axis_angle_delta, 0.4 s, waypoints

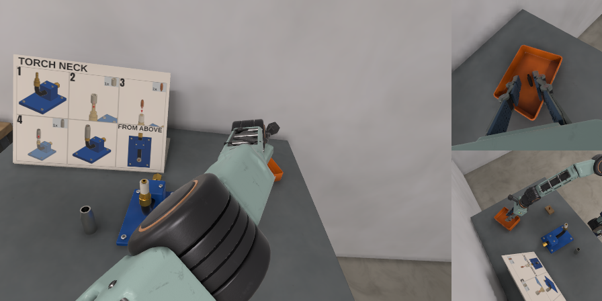R 822 -351 48, 60 -26 -75, -46 -89 -6, 31. Camera 195 -194 544, 81 -7 -59, 2 -99 15

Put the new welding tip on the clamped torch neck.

position: -10.9 4.7 9.0; rotation: 0.39 0.92 -0.01 11.4; gripper: 3.0
